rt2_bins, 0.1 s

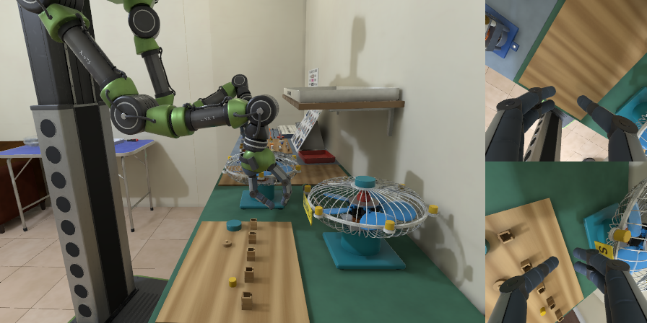R 671 -215 115, 44 -6 -90, 90 -5 44, 22, tips 0 -20 146, 12 19 147, -12 19 146. L 466 360 183, 0 0 -100, 65 -76 0, 32, tips 0 25 145, 12 -24 146, -12 -24 146. Base. Camera 764 -911 407, -24 94 -25, 97 24 -3

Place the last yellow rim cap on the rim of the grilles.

0 126 118 124 118 132 153 212 128 128 128 128 128 128 128 128 128 128 128 128 128 128 128 189 128 128 128 128 128 128 128 128 128 128 128 128
